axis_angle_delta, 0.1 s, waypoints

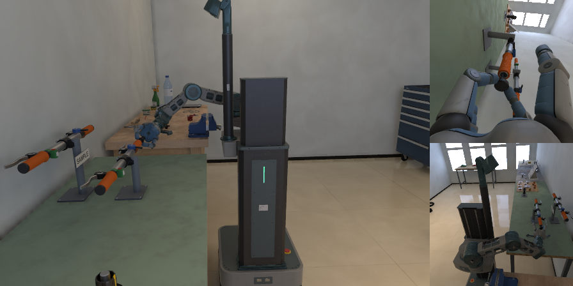R -235 587 131, -96 22 -14, 4 63 78, 23, tips 0 -20 156, 97 0 156, 0 21 157, -98 0 156. Base. Camera -1697 256 496, 97 -1 -26, -2 -100 -2

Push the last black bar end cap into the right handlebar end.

position: -1.9 0.2 0.0; rotation: -0.11 -0.70 0.71 1.8; gripper: 0.8; thumb: 0.0 3.5 -2.4; index: 0.1 0.0 -0.1; middle: 0.0 -5.3 -5.6; ring: 0.0 0.0 0.0
base: 0.0 0.0 0.0
